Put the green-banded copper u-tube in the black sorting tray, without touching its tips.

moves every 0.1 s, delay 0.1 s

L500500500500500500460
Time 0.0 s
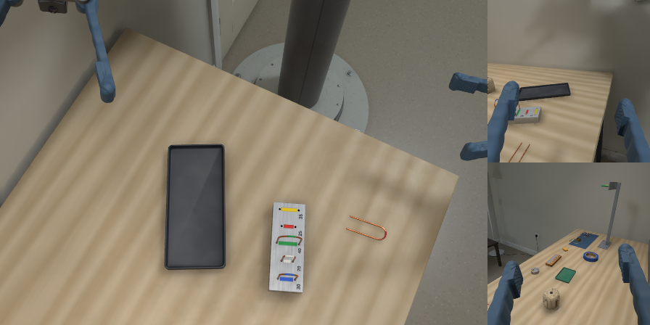C570 R443620314503510401403478495124e499554376 L581674335401508509510522597124e667669410

L497501497500499498460
L491503492500498495460
L482505485500497490460
L474507479501496486460
L467509473501495482460
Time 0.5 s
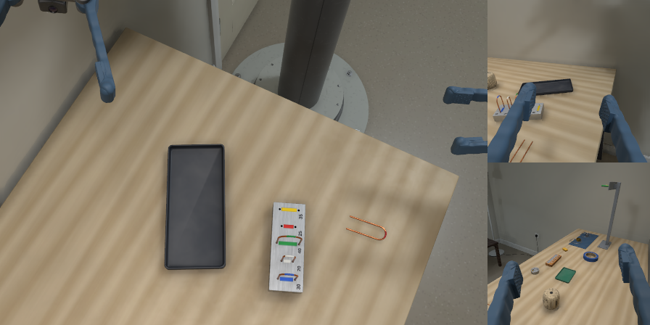C570 R443620314503510401403478495124e499554376 L578675333401514507510521597084e667668409

L462509469501494479460
L459510466501493477460
L458511465501492476474
L458511464501492476500
L459512464500492475500
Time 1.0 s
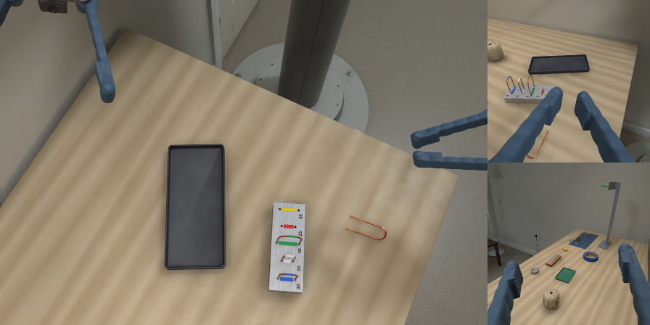C570 R443620314503510401403478495124e499554376 L565678322408538501508517598018e660661397

L458512464500492475500
L458513464500492475500
L457514464500492476500
L456515464500492476500
L457517466501493477500
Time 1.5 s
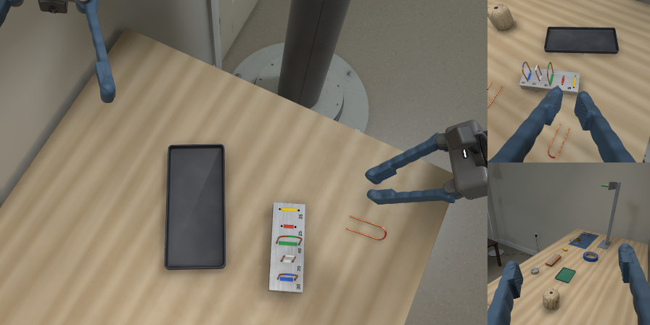C570 R443620314503510401403478495124e499554376 L546684307427568493503514599018e644648381

L460518470500493479500
L467519476500495484500
L474518483500496489500
L483515490
hold
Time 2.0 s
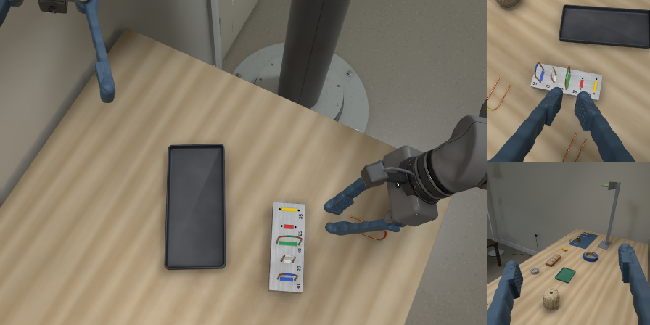C570 R443620314503510401403478495124e499554376 L533691297445583489500513599018e619637372

L497504498499499498500
hold
hold
L500500500
hold
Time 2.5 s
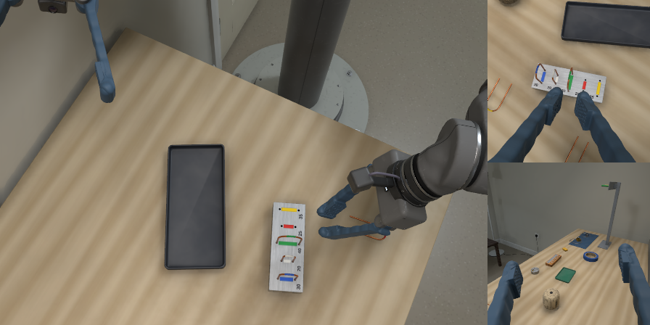C570 R443620314503510401403478495124e499554376 L531692296447584488499513599018e615637371

L497504500
L493511499
L488520497
L483528496
L481531496500499501500
L480531496
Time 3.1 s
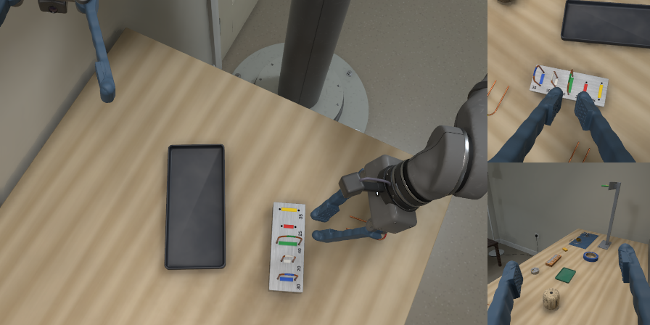C570 R443620314503510401403478495124e499554376 L528697295447584488499513599018e610639372

L483528496
L485523496
L488518497
L491513498
L494509498
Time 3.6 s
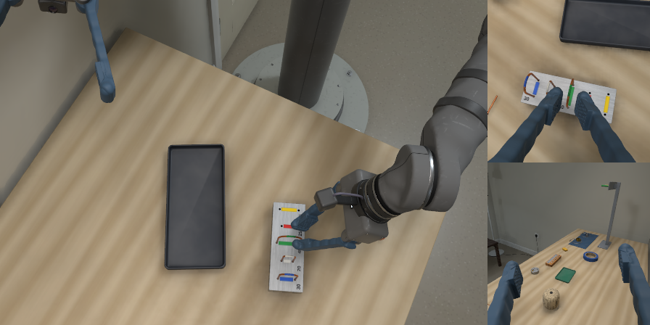C570 R443620314503510401403478495124e499554376 L522708294446583488498513599018e598642373

L497505499
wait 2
L500500500
hold
L500500500500500500483
hold
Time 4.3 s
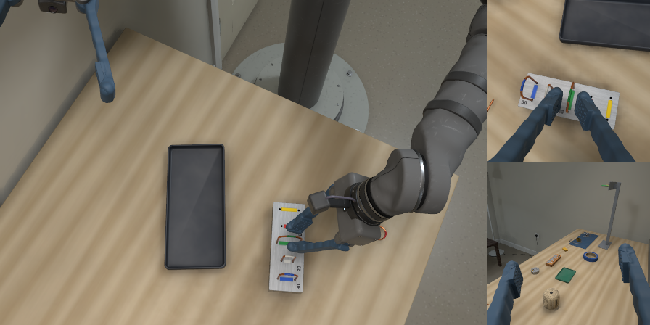C570 R443620314503510401403478495124e499554376 L520710294446583488498513599018e595643374

hold
hold
hold
hold
hold
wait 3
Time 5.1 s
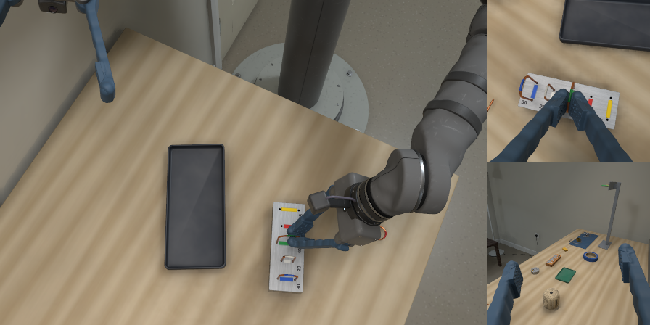C570 R443620314503510401403478495124e499554376 L520710294446583488498513599001e595643374

hold
L500492500
L500483500
L499470500
L497462501498502500500
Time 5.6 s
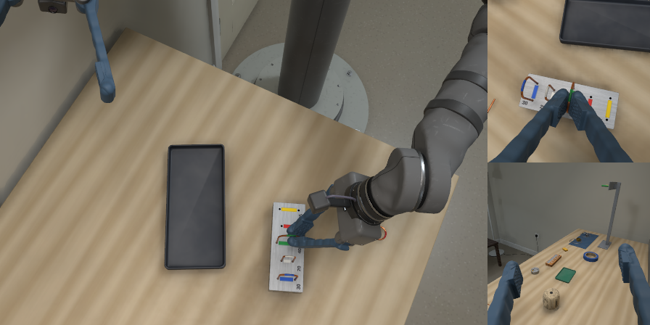C570 R443620314503510401403478495124e499554376 L520708294446583488498513599001e596642374

L489466506493505501500
L481475511488509502500
L474490515483512503500e524517502
L470501517481514504500
L468507518480514505500
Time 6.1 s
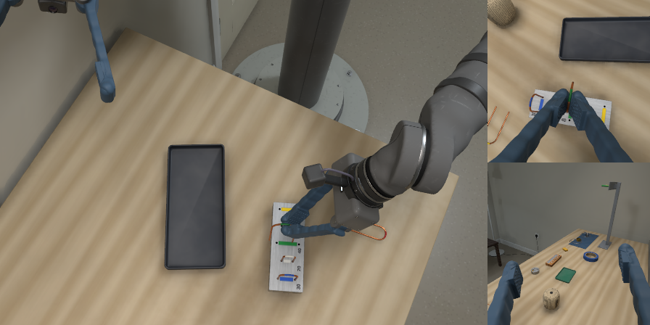C570 R443620314503510401403478495124e499554376 L516697296445581483505524597001e604640372

L468509518479514505500
L468510519479514505500
L468511519479514505500
L468511519479514505500
L468511519479515504500
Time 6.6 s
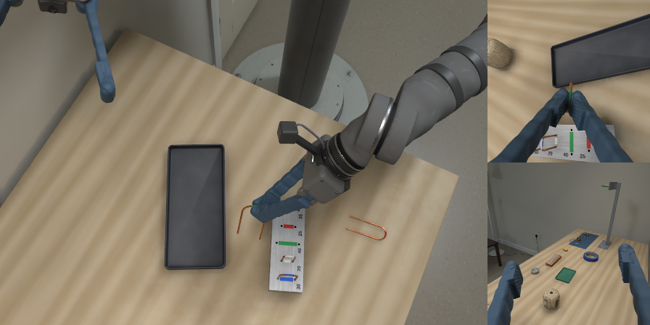C570 R443620314503510401403478495124e499554376 L503700303436572473520550584001e608650375

L467510519479515504500
L467510519479514504500
L468511519479514505500
L469512519479514505500
L469517519480514504500
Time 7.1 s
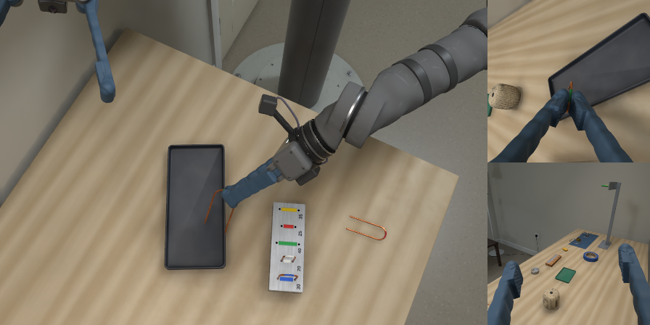C570 R443620314503510401403478495124e499554376 L491704310426560468531572562001e607659379

L471522518481513504500
L478525513485510503500
L486526508490506502500
L493523504
L497518502
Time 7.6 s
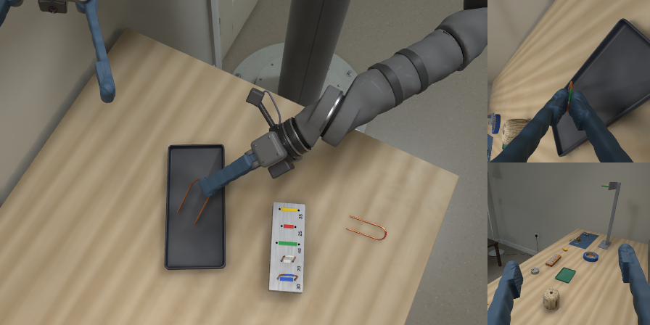C570 R443620314503510401403478495124e499554376 L481712316418548468535585538001e602668384

hold
L500505500
L500502500
hold
hold
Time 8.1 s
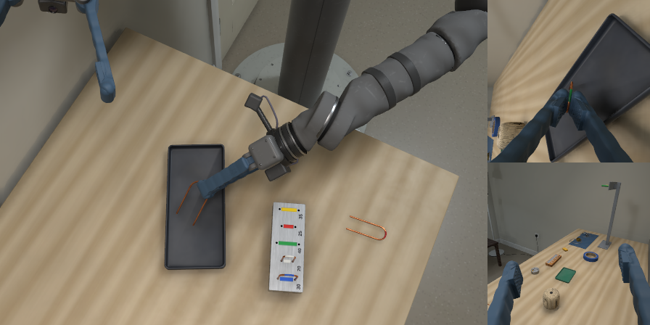C570 R443620314503510401403478495124e499554376 L480717317418547468535586537001e600670386

L500500500500500500538
hold
hold
hold
hold
hold
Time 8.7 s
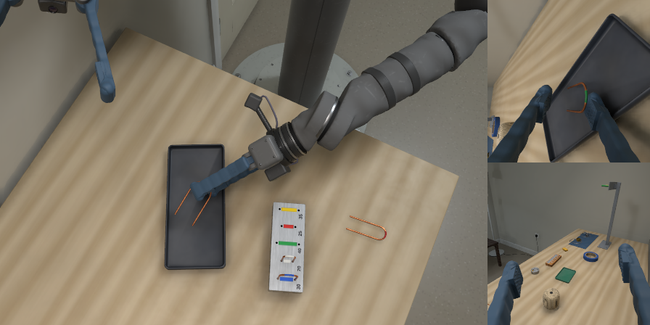C570 R443620314503510401403478495124e499554376 L480717317418547468535586537044e600670386

L502500501
L506501503
L513496505
L520488508502498501500
L524473510505496501500
L525457510509493501500
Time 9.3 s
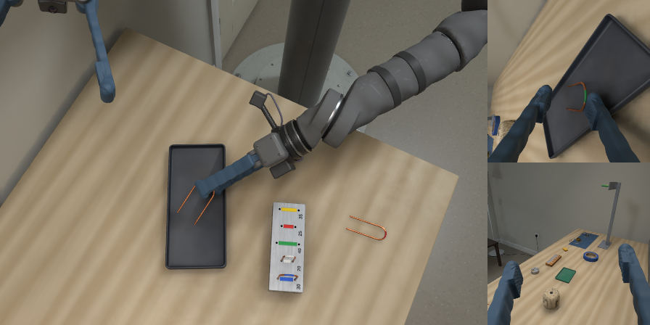C570 R443620314503510401403478495124e499554376 L483716318418547467535586537044e604670386

L524446509511491501500e533489494
L522442508512490500500
L519447507511491500500
L515457505509493500500
L510470504507495500500
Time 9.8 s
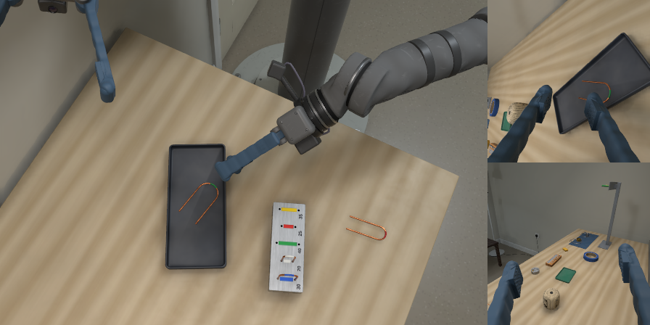C570 R443620314503510401403478495124e499554376 L492698322422551465530580551044e617666383

hold
hold
hold
hold
hold
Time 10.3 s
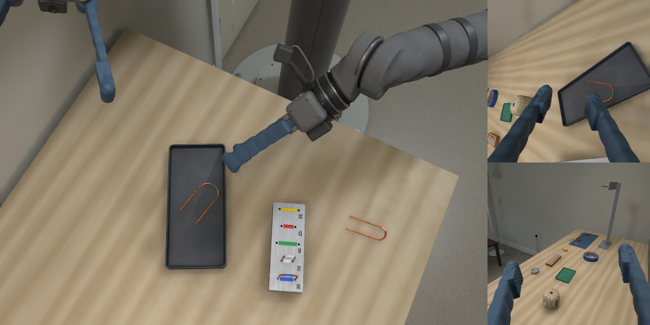C570 R443620314503510401403478495124e499554376 L495690322423553465527577557044e620663382

hold
hold
hold
hold
hold
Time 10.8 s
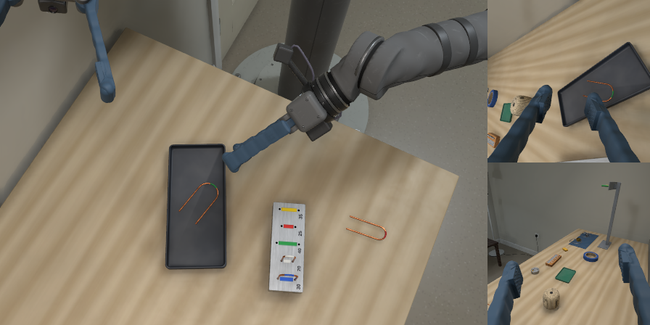C570 R443620314503510401403478495124e499554376 L495690323423553465527577557044e620663382

hold
hold
hold
hold
hold
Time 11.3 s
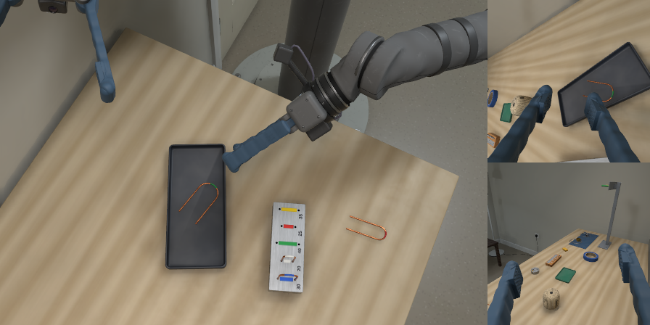C570 R443620314503510401403478495124e499554376 L495690323423553465527577557044e620663382

done
